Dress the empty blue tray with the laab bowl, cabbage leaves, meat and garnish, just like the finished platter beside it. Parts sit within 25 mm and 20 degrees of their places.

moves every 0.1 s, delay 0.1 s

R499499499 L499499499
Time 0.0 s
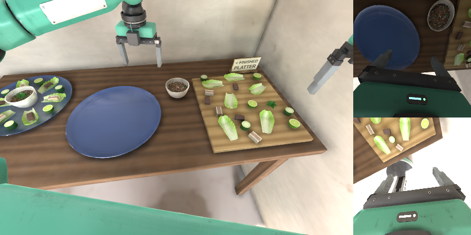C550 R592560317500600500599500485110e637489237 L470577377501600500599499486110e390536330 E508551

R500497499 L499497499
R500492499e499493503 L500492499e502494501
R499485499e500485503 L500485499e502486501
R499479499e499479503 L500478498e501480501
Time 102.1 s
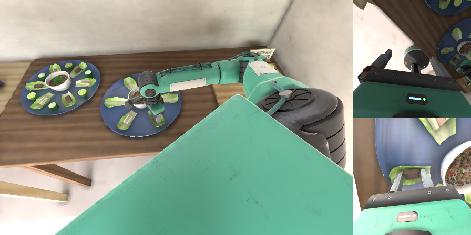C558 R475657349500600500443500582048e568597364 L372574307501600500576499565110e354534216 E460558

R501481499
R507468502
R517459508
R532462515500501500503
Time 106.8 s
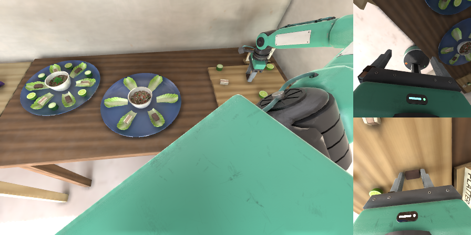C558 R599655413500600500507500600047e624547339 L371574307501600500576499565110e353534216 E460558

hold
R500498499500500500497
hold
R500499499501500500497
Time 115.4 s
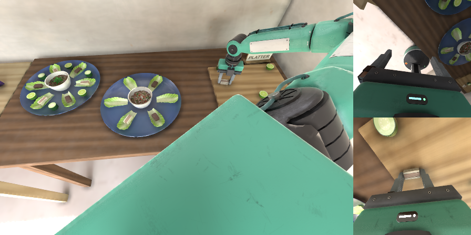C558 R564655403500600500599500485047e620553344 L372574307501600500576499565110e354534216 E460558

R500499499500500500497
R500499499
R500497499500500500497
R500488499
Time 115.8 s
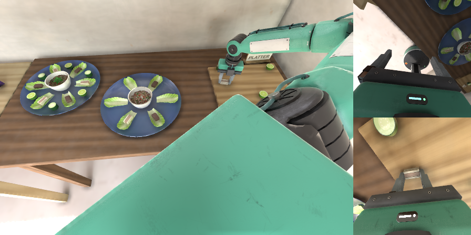C558 R564655403500600500599500485042e620553344 L372574307501600500576499565110e354534216 E460558

R500479499
R500477498
R500481498
R500489499
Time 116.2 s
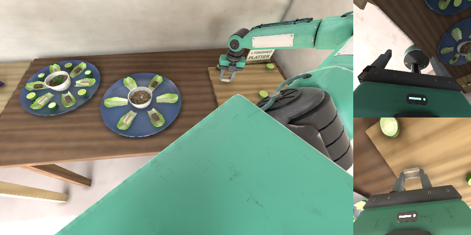C558 R564648403500600500599500485041e621550342 L372574307501600500576499565110e354534216 E460558

hold
R500499499
hold
hold
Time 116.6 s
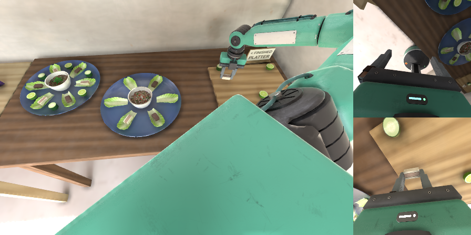C558 R564646403500600500599500485041e622549342 L372574307501600500576499565110e354534216 E460558

hold
R489494495501499500500
R476489490501498500500
R460486485500496500500
R448486481500495500500
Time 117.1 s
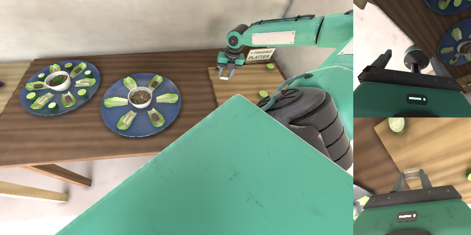C558 R559644401500600500599500487041e621550342 L372574307501600500576499565110e353534216 E460558

R440490478500495500500
R437494477500495500500
R436497477500494500500e469536525
R437498476500494500500
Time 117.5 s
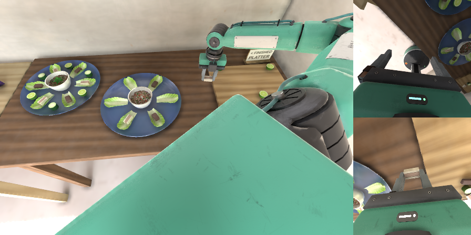C558 R535640393500600500600500494041e615561349 L372574307501600500576499565110e354534217 E460558

R437498476500495500500
R437500476500495500500
R437501477500495501500
R441504478500495501500e449530519
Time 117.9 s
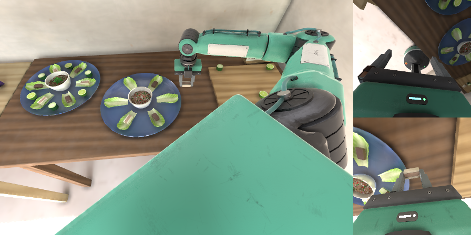C558 R508640383500600500600500502041e598576359 L372574307501600500576499565110e354534216 E460558

R454516483500496500500e457525513
R469528488500497500500
R485533493
R496530497500499501500
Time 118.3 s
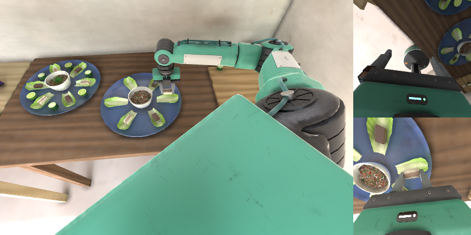C558 R488646376500600500600500508041e581587364 L372574307501600500576499565110e354534216 E460558

R501522499
R501514499
R500507499
R500502499
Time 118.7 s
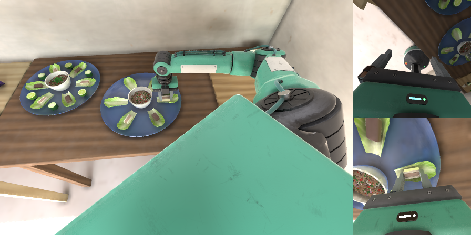C558 R487657375500600500600500509041e579591363 L372574307501600500576499565110e354534216 E460558

hold
hold
R500499499500500500509
hold
hold
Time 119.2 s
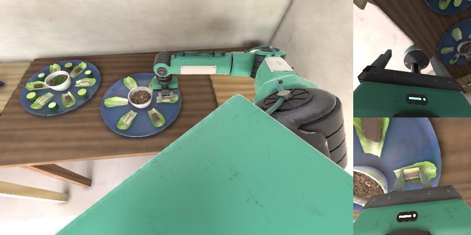C558 R487657376500600500600500509046e579592363 L372574307501600500576499565110e354534216 E460558

R501499499
R501492499
R501479499
R508466498
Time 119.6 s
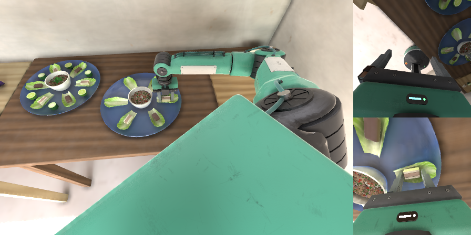C558 R487656375500600500600500509050e579591363 L372574307501600500576499565110e354534216 E460558

R523458496
R541462494500501500500
R557478492500503500500
R566493491500505500500
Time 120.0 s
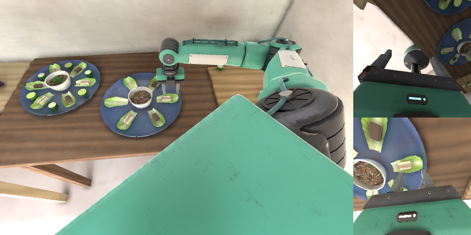C558 R496641374500600500600500509050e590583362 L372574307501600500576499565110e354534216 E460558

R569498491500506499500
R568499490500507499500
R568499490499508500500
R568499490499509500500
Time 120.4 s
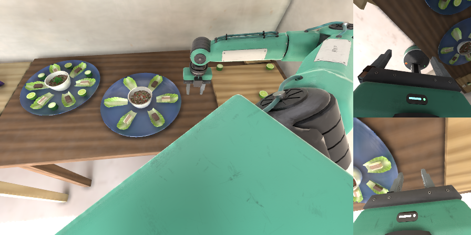C558 R524640371500600501600500500050e613563350 L372574307501600500576499565110e354534216 E460558

R568498490500509500500e529441461
R569499490500508500500
R568499491500508500500
R567501491500508499500
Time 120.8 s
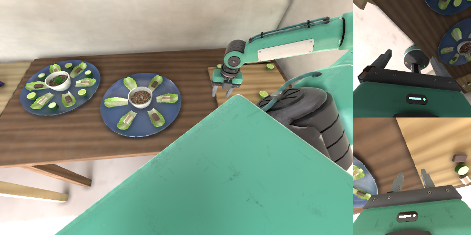C558 R553640367499600500599501487050e627537333 L372574307501600500576499565110e354534217 E460558

R564502491500508499500
R557507492500507500500
R545512494500506500500
R531514495500504499500
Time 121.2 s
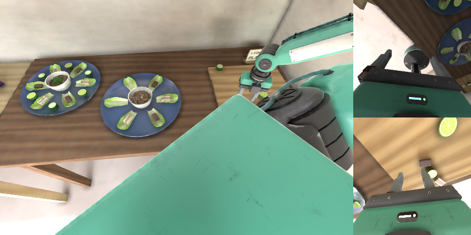C558 R581642364500600500597501476050e630520320 L371574307501600500576499565110e354534217 E460558

R516514497
R505510498
R501504498500500500500
hold
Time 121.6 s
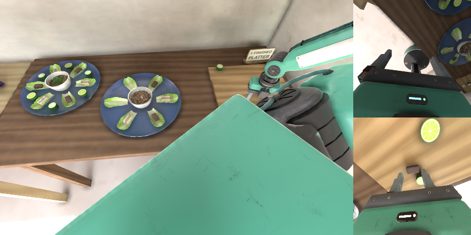C558 R589648363500600500596500472050e629520320 L371574307501600500576499565110e353534217 E460558

hold
hold
R500508499500501500500
R501516498500502500500
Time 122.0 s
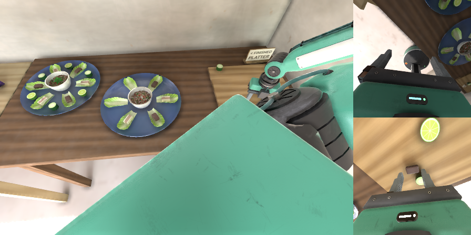C558 R589648363500600500596500472050e629520320 L371574307501600500576499565110e353534217 E460558

R501517498
R500512498
R500506498
hold
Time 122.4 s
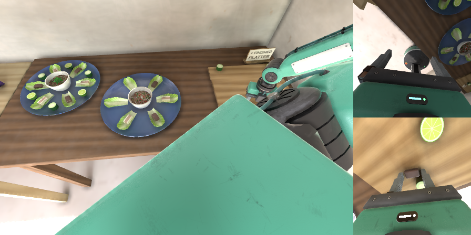C558 R590654363500600500596500471050e629524323 L371574307501600500576499565110e353534217 E460558

hold
R500499499500500500497
hold
R500499499500500500497
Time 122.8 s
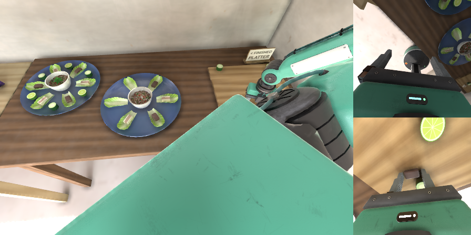C558 R590655363500600500596500471047e629524324 L371574307501600500576499565110e354534217 E460558

hold
R500498499500500500497
hold
R500499499501500500497
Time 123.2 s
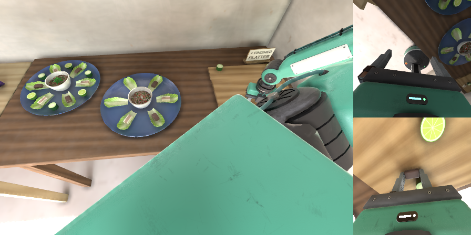C558 R590655363500600500596500471041e629524324 L371574307501600500576499565110e353534217 E460558

hold
R500497498
R500489498e503497492
R500480499
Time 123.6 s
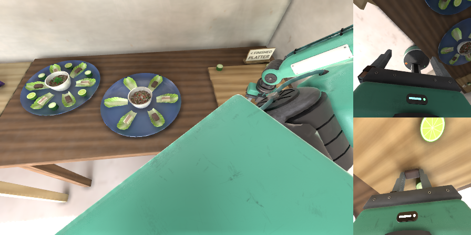C558 R590655363500600500596500471039e629524324 L371574307501600500576499565110e353534217 E460558

R500477499
R500481498
R499489499
hold
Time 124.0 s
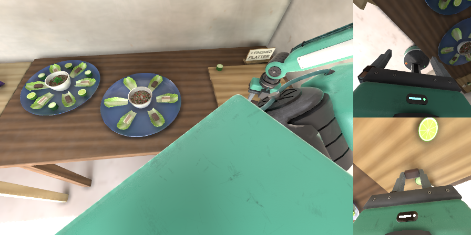C558 R590646363500600501596500471039e630519319 L371574307501600500576499565110e353534217 E460558

hold
hold
hold
hold
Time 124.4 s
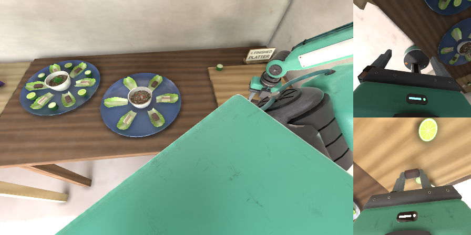C558 R590646363500600500596500471039e630519318 L371574307501600500576499565110e353534217 E460558

R487493499
R472488500500498500500
R454486501500496500500
R441487502500496500500
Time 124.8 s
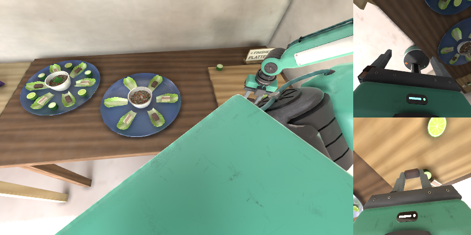C558 R582643363500600500596500473039e630519319 L371574307501600500576499565110e353534217 E460558

R433491502500496500500
R431494502500495500500
R431497502500495500500
R430499502500495500500
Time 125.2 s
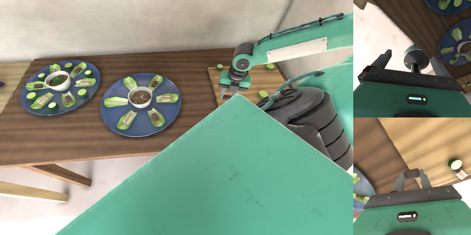C558 R553639364501600500598499479039e627533331 L371574307501600500576499565110e354534217 E460558

R430499502500495501500
R430499502500495501500
R430499503500496500500e453564539
R429499502500496500500
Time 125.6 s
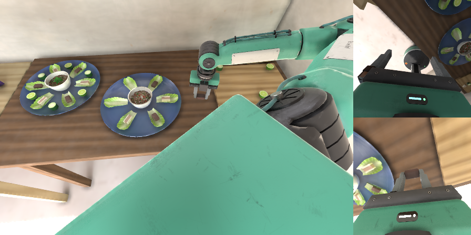C558 R523639366500600500599500486039e616560348 L372574307501600500576499565110e354534217 E460558

R429499502501495500500
R430500502501495501500
R430499502500495501500
R430499502500495500500e429528520
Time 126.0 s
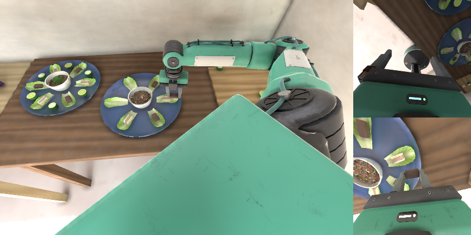C558 R493640367500600500600500493039e590583362 L372574307501600500576499565110e354534216 E460558

R430499502500495500500e428520516
R430499502501495501500
R431499502501495501500
R431499502500495501500
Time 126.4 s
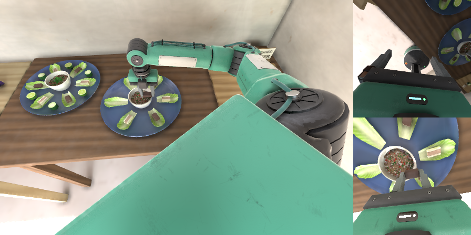C558 R464639368500600500600500501039e560592368 L372574307501600500576499565110e354534216 E460558

R430500503500495500500
R433503503500496501500
R445514502501497501500
R460527502501497501500e460504489
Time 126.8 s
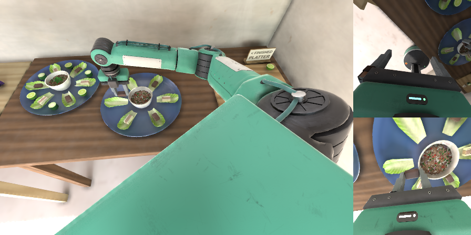C558 R435640370501600499600499507039e531594367 L372574307501600500576499565110e354534216 E460558

R480534501
R495533501
R503526501
R503517500
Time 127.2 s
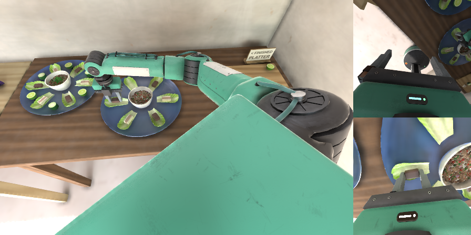C558 R426654370501600500600499509039e520597363 L372574307501600500576499565110e354534216 E460558

R502508500
hold
hold
hold
hold
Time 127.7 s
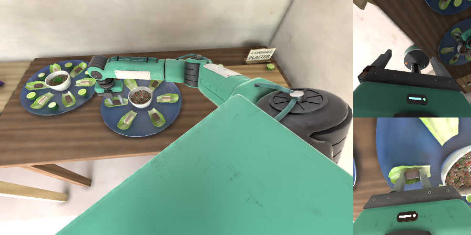C558 R427657370500600500600500509039e520599362 L372574307501600500576499565110e354534216 E460558

hold
hold
R502500500
hold
R502500500
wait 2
R501500500500500500509
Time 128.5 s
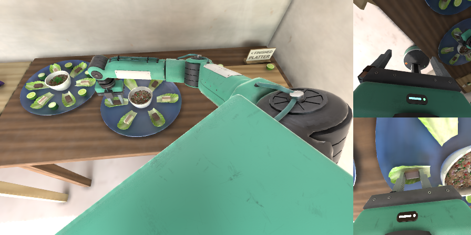C558 R427657370500600500600500509039e521599362 L372574307501600500576499565110e354534216 E460558

hold
hold
hold
R501492499
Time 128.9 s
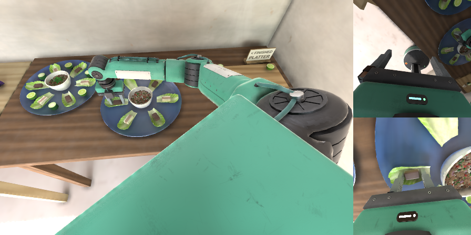C558 R427657370500600500600500509048e521599362 L372574307501600500576499565110e354534216 E460558

R501480499
R508468498
R521459496
R538461494500498500503e533486514
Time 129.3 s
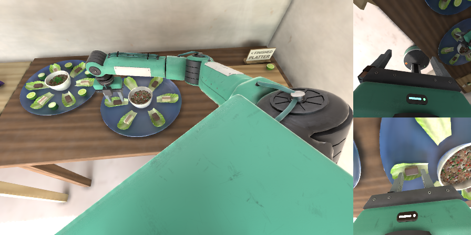C558 R428650370500600500600500509048e522597364 L372574307501600500576499565110e354534216 E460558

R555477490500493500500
R566491488500487500500
R569498487500481499500
R569499488500477499500
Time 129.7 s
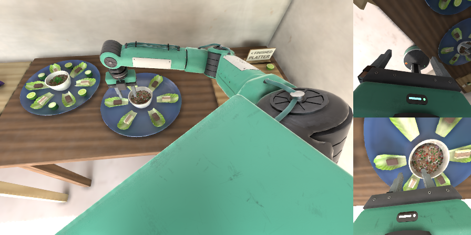C558 R449640366499600501598501519051e542594369 L372574307501600500576499565110e354534216 E460558

R568500487499475499500
R569500487499474499500
R568500487500475499500e565477490
R569500486500475499500e566471486
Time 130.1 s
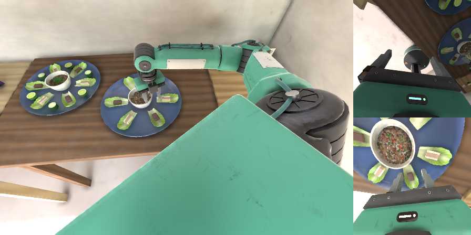C558 R477639362500600500586500552051e570589367 L372574307501600500576499565110e354534216 E460558

R568500486500475499500
R568500487499475500500
R568500487499475500500
R567500486500475499500
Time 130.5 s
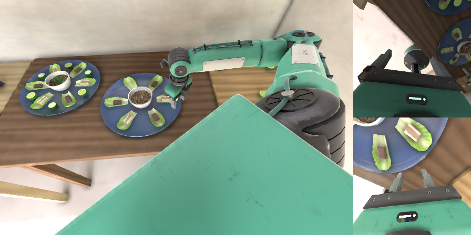C558 R506640357500600500561500579051e599574359 L372574307501600500576499565110e354534216 E460558

R567499486500475499500
R567499487500476499500
R567499487500476499500
R567499486500475500500
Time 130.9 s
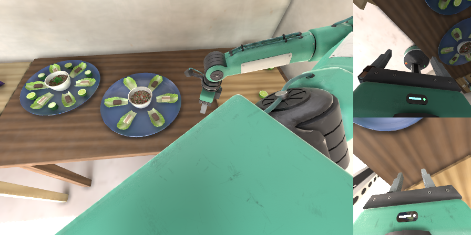C558 R534640351500600500529500596051e621551342 L372574307501600500576499565110e354534217 E460558

R567499486500475500500e521442450
R567499486500475499500e514445452
R566499485500475499500
R565500485500475499500
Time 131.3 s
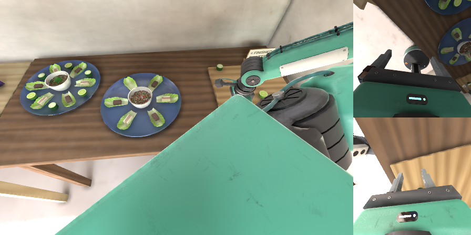C558 R563640346500600500493500600051e631525321 L371574307501600500576499565110e354534217 E460558

R562502485500475500500
R556506487500477500500
R545512489501482499500e495487494
R531515492500488499500e500500501
